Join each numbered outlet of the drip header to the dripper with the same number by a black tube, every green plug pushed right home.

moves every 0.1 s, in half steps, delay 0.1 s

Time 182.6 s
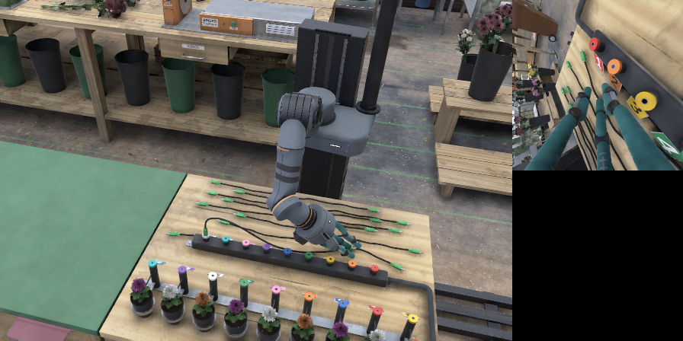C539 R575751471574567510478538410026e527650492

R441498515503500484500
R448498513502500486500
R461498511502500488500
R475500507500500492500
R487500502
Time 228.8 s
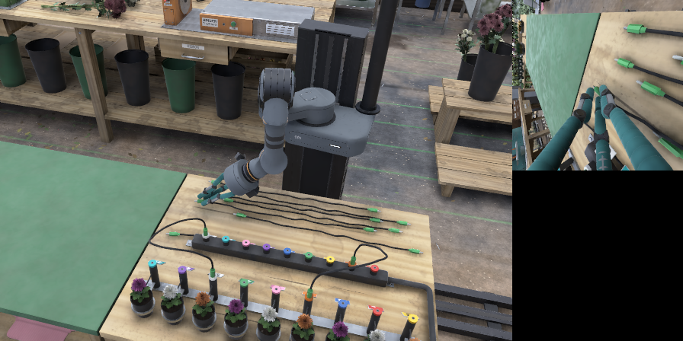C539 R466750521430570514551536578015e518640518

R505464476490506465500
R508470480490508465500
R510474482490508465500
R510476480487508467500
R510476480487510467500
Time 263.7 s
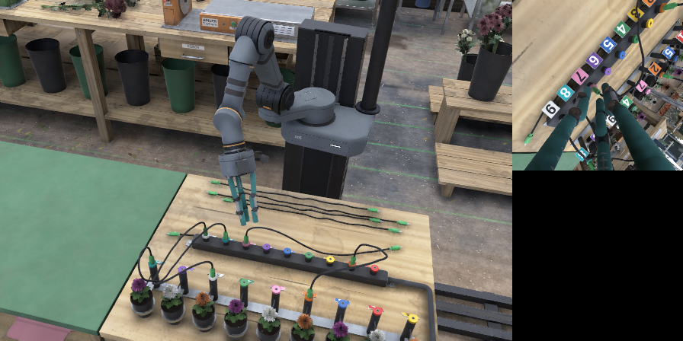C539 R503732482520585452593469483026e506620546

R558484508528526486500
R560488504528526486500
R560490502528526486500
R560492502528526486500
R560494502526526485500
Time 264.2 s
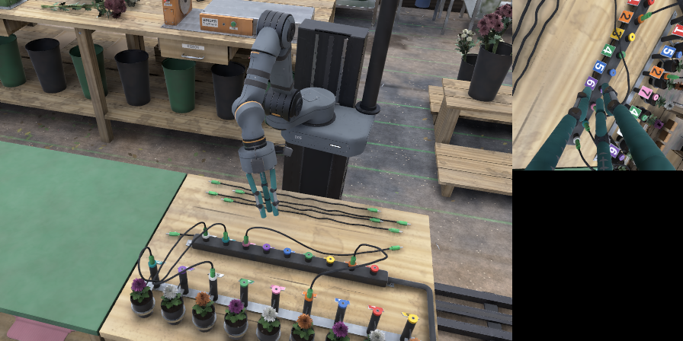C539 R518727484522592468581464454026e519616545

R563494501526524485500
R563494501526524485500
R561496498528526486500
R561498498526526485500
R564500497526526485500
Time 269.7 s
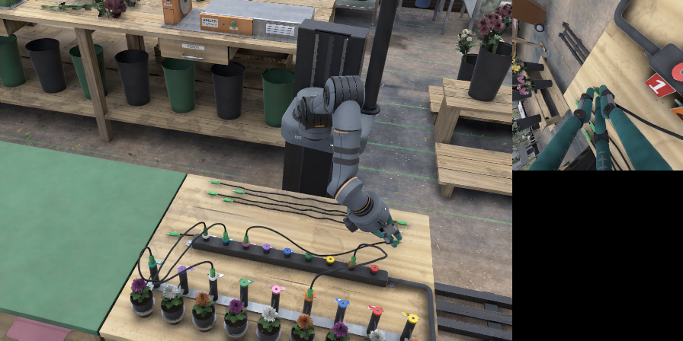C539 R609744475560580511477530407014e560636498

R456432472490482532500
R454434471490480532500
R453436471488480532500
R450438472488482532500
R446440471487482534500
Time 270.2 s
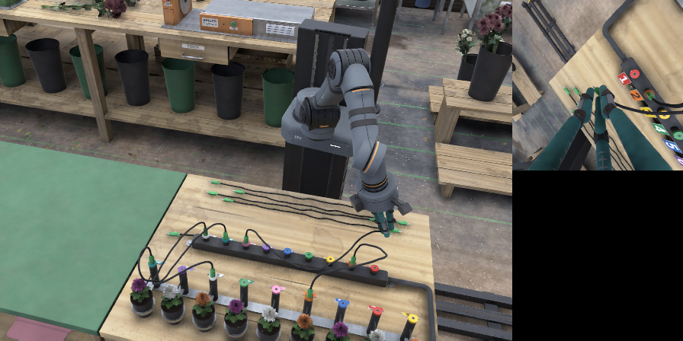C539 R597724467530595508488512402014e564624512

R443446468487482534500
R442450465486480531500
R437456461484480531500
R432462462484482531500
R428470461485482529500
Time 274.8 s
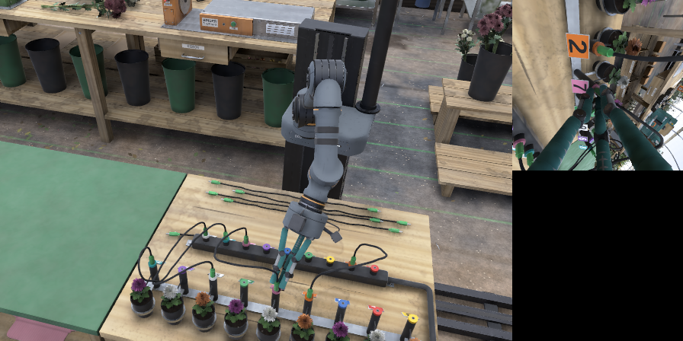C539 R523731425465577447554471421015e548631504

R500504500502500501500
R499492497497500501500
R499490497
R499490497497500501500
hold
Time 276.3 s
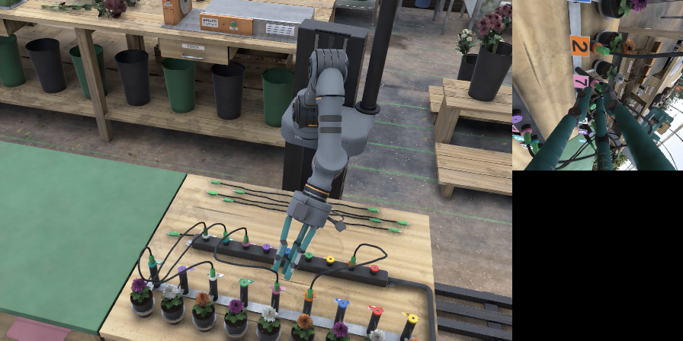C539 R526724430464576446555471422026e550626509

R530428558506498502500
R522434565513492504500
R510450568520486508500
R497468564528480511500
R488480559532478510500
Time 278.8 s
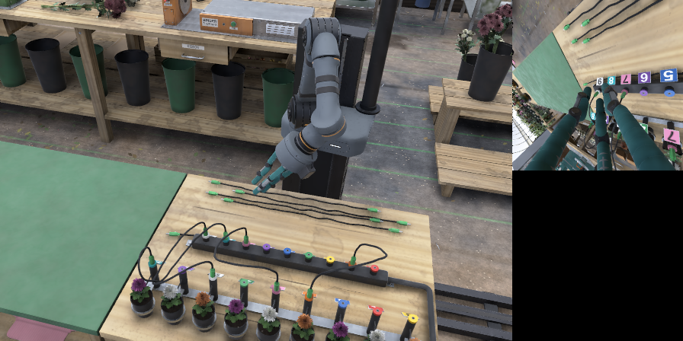C539 R510714496443581510581554521026e548615533

R482544545528478511500
R481548547528478511500
R481554547528478511500
R482556545528478511500e509540436
R482558545529478509500e511552437
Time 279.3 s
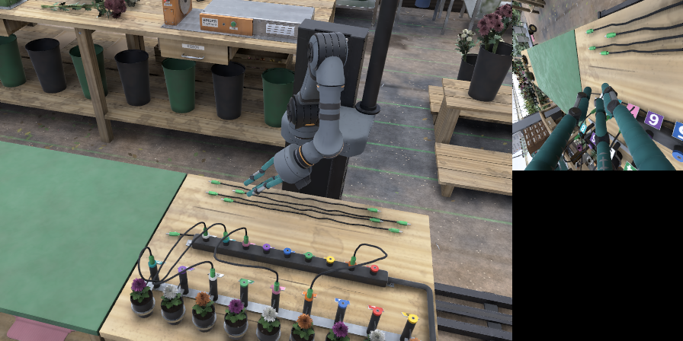C539 R504727508431570518567553552026e550620521

R479560548527480508500e520564437
R483562549525482508500
R487562548521484507500
R491556543515488505500e526572489
R493546537510492501500
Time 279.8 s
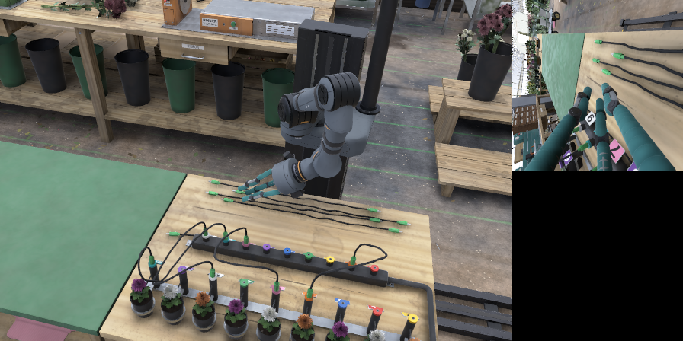C539 R500744521421559520551544574026e558639503

R495534530506496500500
R499524516504498499500
R503512505503498499500
hold
R499500502e490492520
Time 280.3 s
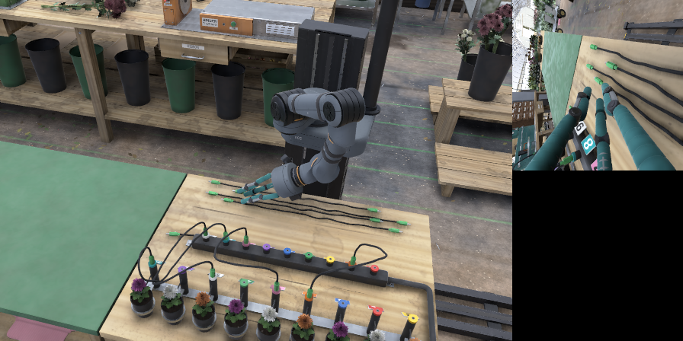C539 R499751526420557519548541577026e562650503

hold
hold
hold
hold
hold
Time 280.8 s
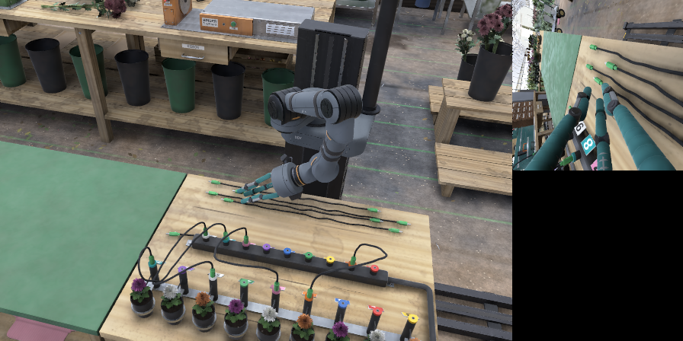C539 R499751526420557519548541577026e561650505

R488502505
R474506509
R460508515
R453510517e446506531
R458514514e448510538
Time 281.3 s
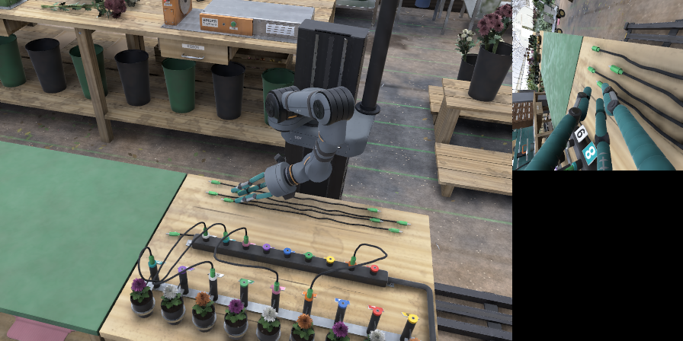C539 R492752529420557520548541577026e556651505

R469516511e464512522
R482518505500498500500
R489516501
R494508500
hold
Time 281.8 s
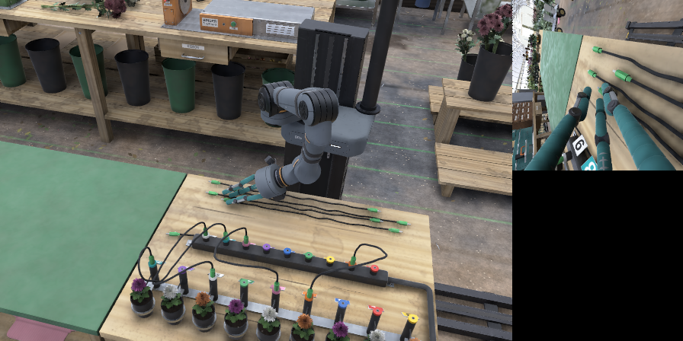C539 R486756531420557519548541578026e547655510

R498500493
R498500487
R497500484
R498500487
R499500491
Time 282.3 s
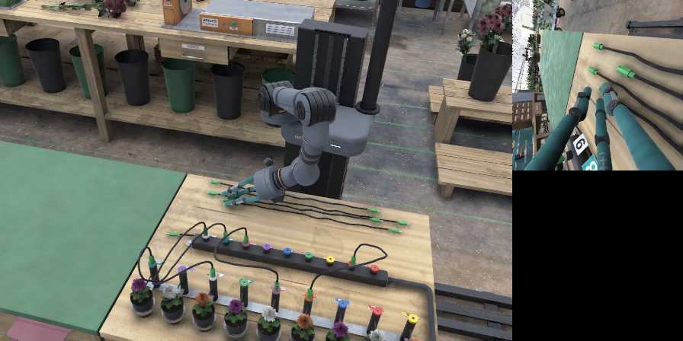C539 R485756528420557519548541578026e546655509

hold
R501500504
R503502509
R502504507
R501506503
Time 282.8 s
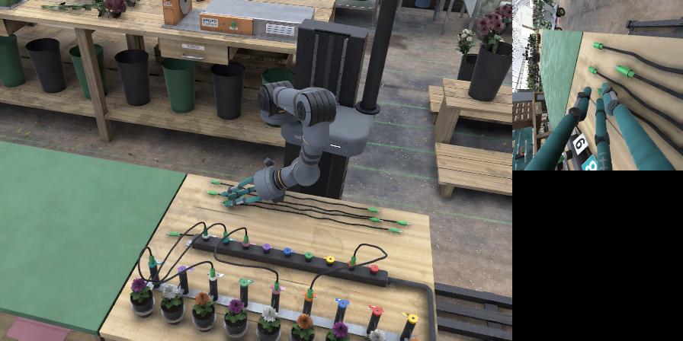C539 R485756529420557519548541578026e546655509

R500508500
R500508500
R500506500
hold
R500506500501500498490
R500506500501500498490
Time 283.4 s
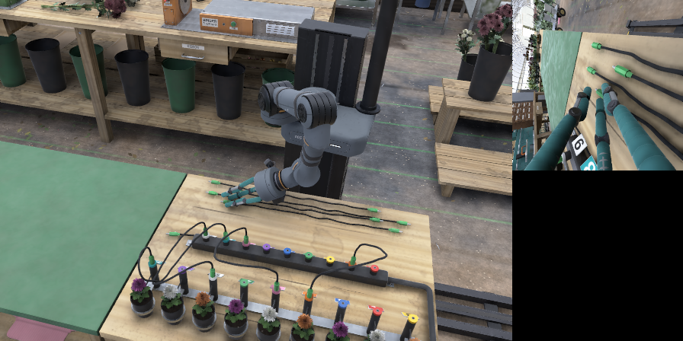C539 R485757529420557519548541578026e546657509

R500506500501500498490
R499504502501500498478
R499502502
hold
hold
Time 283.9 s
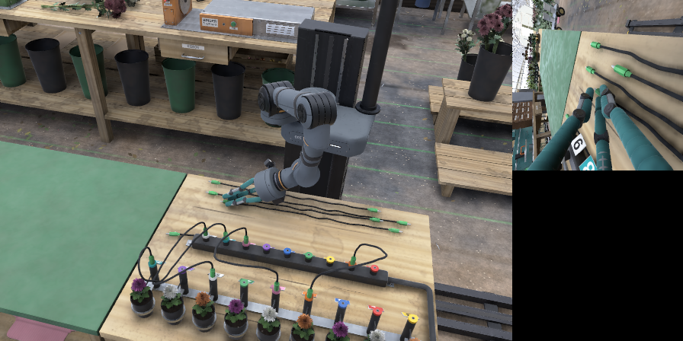C539 R486758529420557519548541578016e546657509

hold
hold
hold
R499490491500500494500
R498476480498500487500
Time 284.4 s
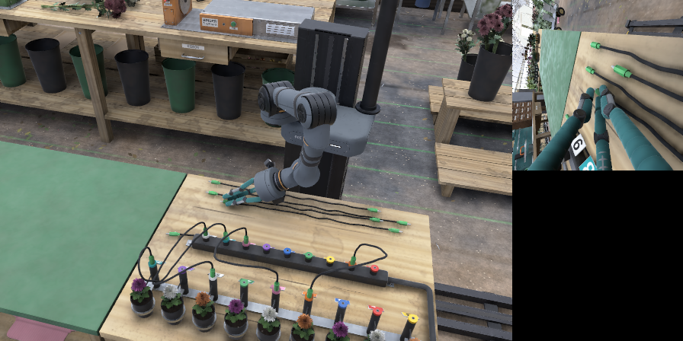C539 R486758529420557519548541578015e546657509

R497460470496502480500
R497450463496502474500e431402554
R500448460495502469500e429406572
R505454464492504466500e437418568
R511464470492506466500e449434564
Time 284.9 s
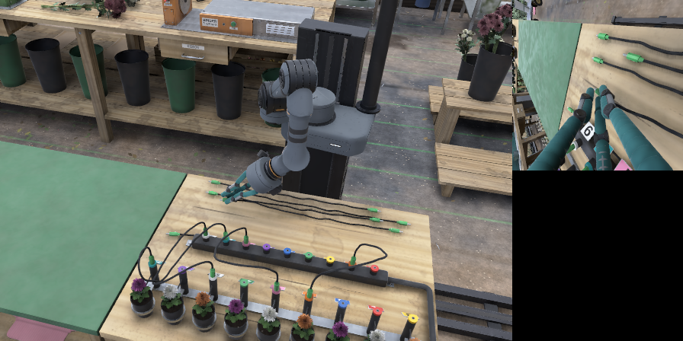C539 R485747520435574518557532576014e531635520

R515470473492508466500
R514476475490510464500
R516476476490510464500
R518478476488510465500
R518480474487510467500
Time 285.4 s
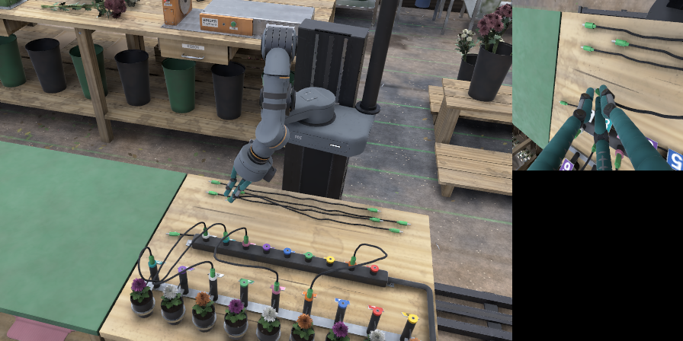C539 R489738512467593513572516567015e518621538

R519480472487512467500
R521482473488514465500
R522484471487516467500
R522484469485518468500
R525486466485518468500
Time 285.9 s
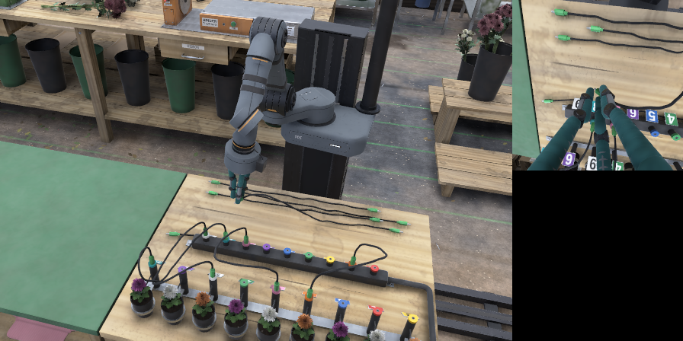C539 R495733504497600503583500556015e511620544

R525486466485520468500
R526488464484522470500
R526490464485524474500
R528492463485524474500
R529494461484526476500
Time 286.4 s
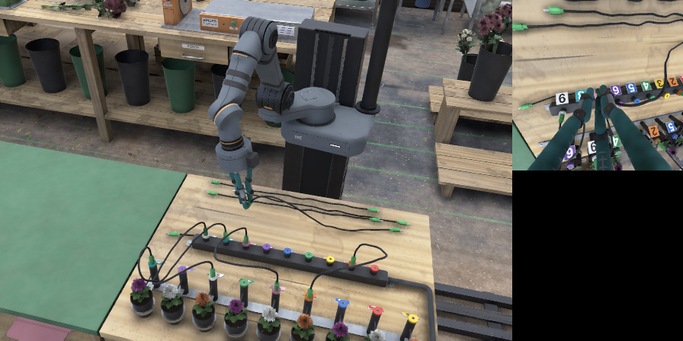C539 R500730495521597489590486542015e506621545

R528496458486528479500
R530498459485530481500
R532500458486532483500
R530500457486534483500
R531504455488534486500
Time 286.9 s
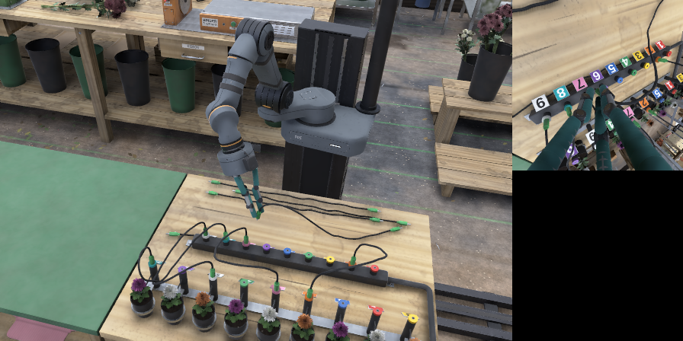C539 R509728483533588467594472517015e504622545

R529512454489534488500
R525526462492530491500
R516536469494524494500
R506536481497516497500
R502528492498508499500
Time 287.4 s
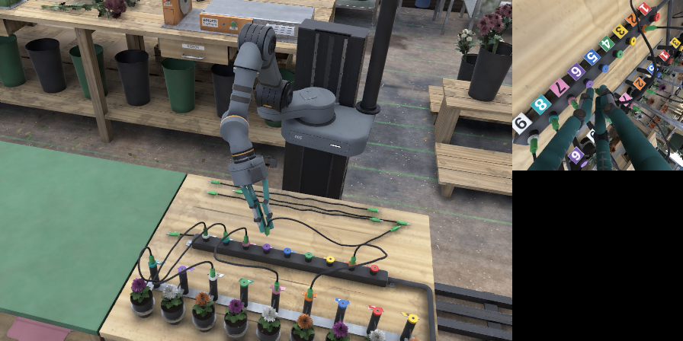C539 R514733473529583452593464496015e505625541

R503516499500504500500
hold
hold
R500500500
hold
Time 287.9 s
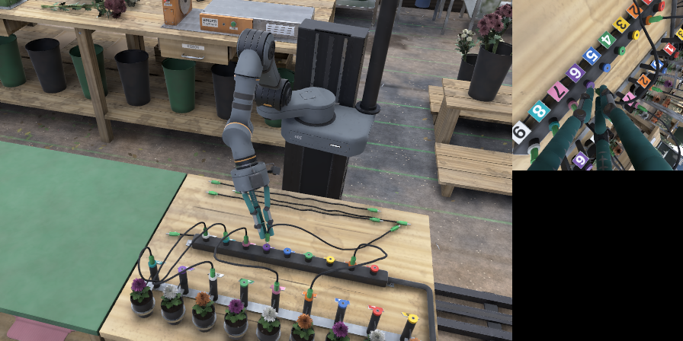C539 R514737472528582451593464492015e505627539

hold
R501508498498500499500
R499514497
R498516499
R500512500
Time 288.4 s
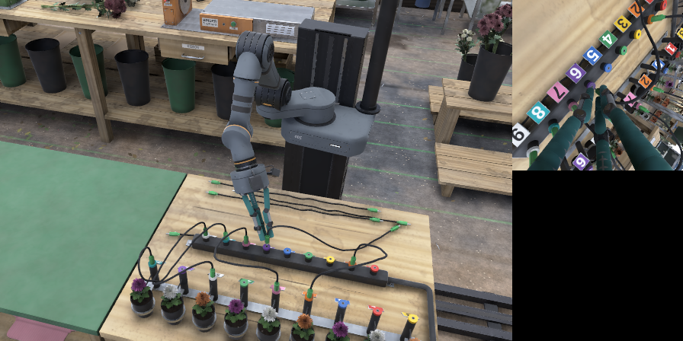C539 R514739471528582450593464492015e504628538

R500510500
R500512500
R499514502502500501500
R501518503504500501500
R501524503506500502500
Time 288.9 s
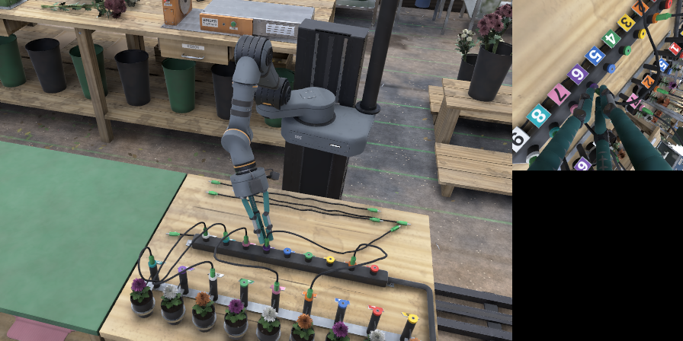C539 R514742471528582450593464492015e503630537

R501530504
R501538504508498502500
R501542504511498504500
R501544503
R501540503511500504500
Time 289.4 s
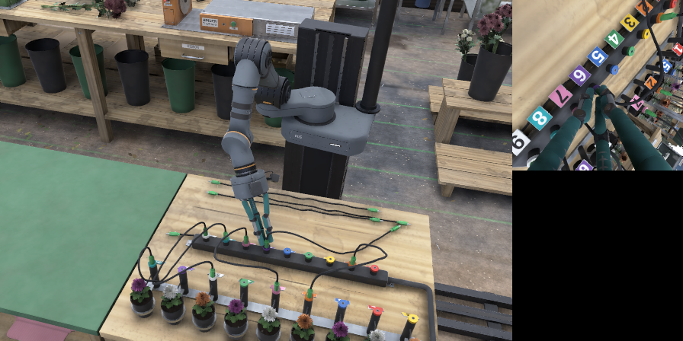C539 R514744471528582450593464492015e503632535

hold
R501538503
R502528501508500502500
R500516500502500501500
R501506498501500498500
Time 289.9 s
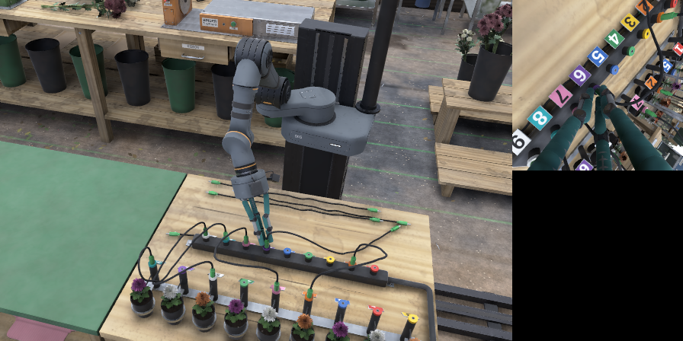C539 R514744471527582450593464492015e503632536

R501496498499500497500
hold
hold
R501498498500500500511
R501500498
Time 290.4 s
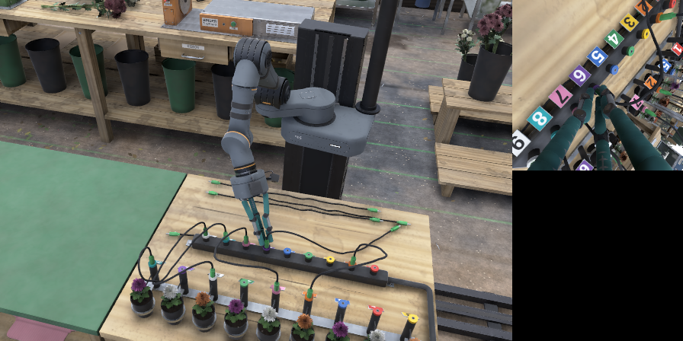C539 R514744471528582450593464492015e503632537

hold
R499500502
R497488510
R495476517503500499500
R502458526509504499500
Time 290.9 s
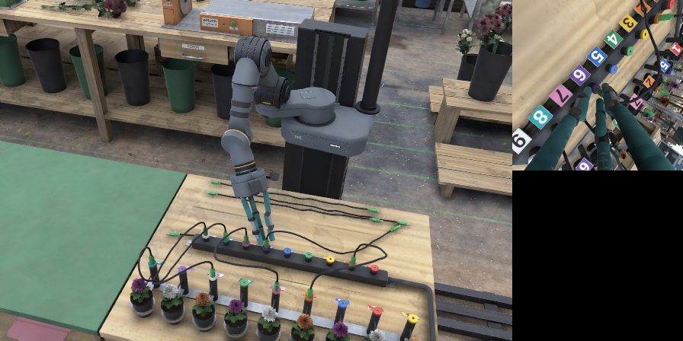C539 R514742472528582450593464492026e503631537

R513448533516508497500
R530450532523514494500
R546462529530518492500
R554474521534518492500
R558484514534518492500
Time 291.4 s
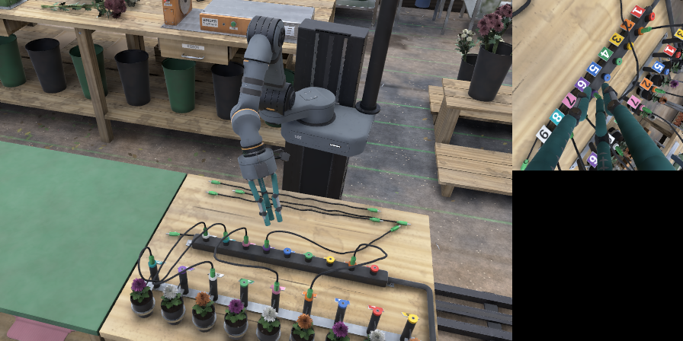C539 R521730480528588462589462475026e512619544

R559488512534520492500
R559488512533520494500
R560490510531520493500
R560492508531520493500
R562494509532520491500
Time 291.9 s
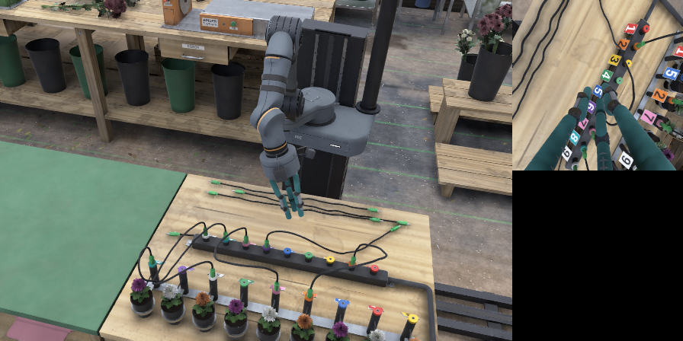C539 R537726483530594484579467449026e524617539

R563496507532520491500
R563498507532520491500
R563500507532518491500
R563502505530518492500
R564504503530520492500
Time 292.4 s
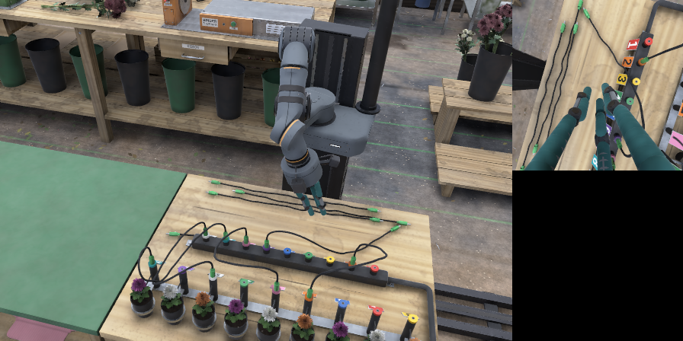C539 R554725485536593507566480428026e531619527

R566506504530520491500
R566510502530520491500
R567512500530518491500
R567514500530518491500
R567518500530520492500
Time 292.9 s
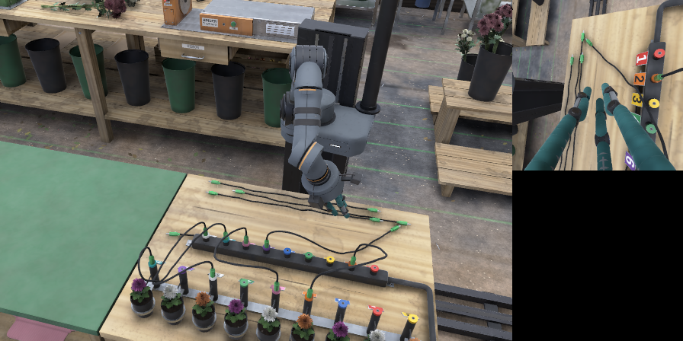C539 R572728486546585526551498414026e538626514

R567520500530520492500
R570524499530520491500
R570528497530520491500
R572532497530520492500
R571536499528520492500
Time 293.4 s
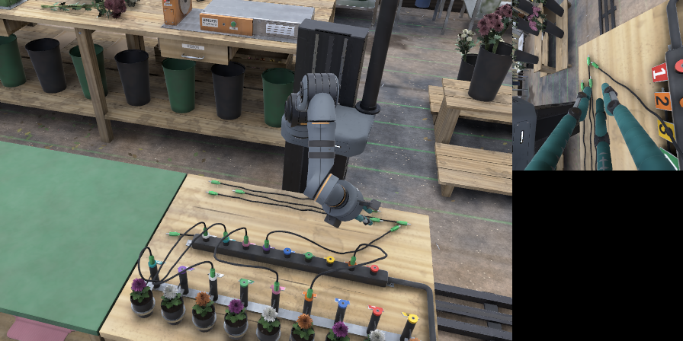C539 R590734486558571539535522409026e545637499

R565544506526518491500
R557550513523516493500
R542550519516512495500
R529544522509508497500
R515532519504504499500
